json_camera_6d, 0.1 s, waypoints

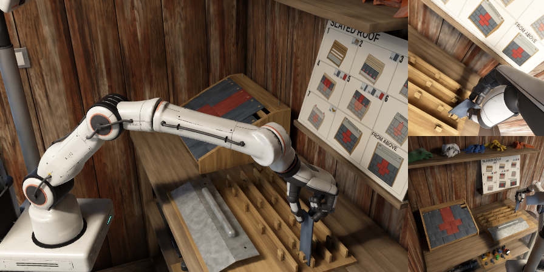R 281 213 1194, 4 89 46, 95 -18 26, 18, tips 21 47 177, 33 86 178, 9 86 178, -14 57 94, -31 55 85. Base. Camera 928, -4 -89 -46
{"arm": {"position": [0.281, 0.213, 1.194], "rotation": [-0.319, -0.425, 0.847, 0.947, -0.184, 0.264], "gripper": 0.018, "thumb": [0.021, 0.047, 0.177], "index": [0.033, 0.086, 0.178], "middle": [0.009, 0.086, 0.178], "ring": [-0.014, 0.057, 0.094], "little": [-0.031, 0.055, 0.085]}, "base": [0.000, 0.000, 0.000]}

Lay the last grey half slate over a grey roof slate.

{"arm": {"position": [0.281, 0.221, 1.198], "rotation": [-0.318, -0.425, 0.848, 0.947, -0.185, 0.263], "gripper": 0.018, "thumb": [0.022, 0.046, 0.177], "index": [0.033, 0.087, 0.178], "middle": [0.009, 0.087, 0.178], "ring": [-0.014, 0.057, 0.094], "little": [-0.030, 0.055, 0.085]}, "base": [0.000, 0.000, 0.000]}
